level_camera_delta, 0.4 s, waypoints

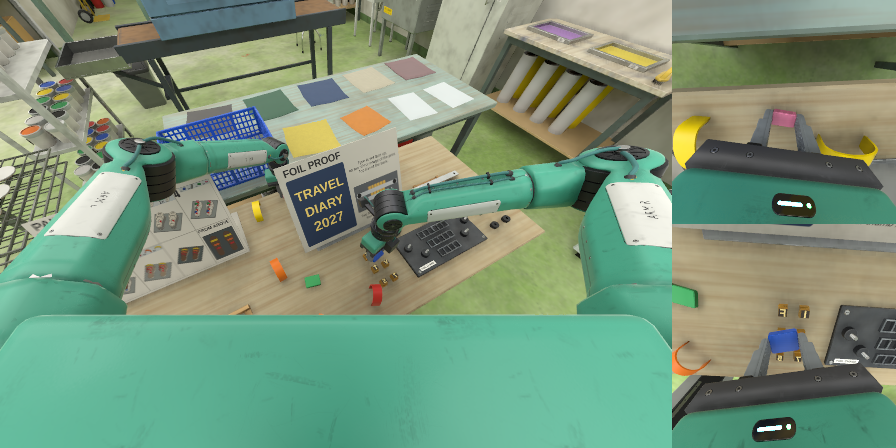R 119 606 293, 0 100 -1, 75 1 66, 41. L -199 690 597, 0 100 -1, 97 0 25, 33. Base. Head 0 57. Camera 1507, 0 84 54, 100 0 0

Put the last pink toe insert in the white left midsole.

R500500500500500500496 L500429500500500500496 B500500500
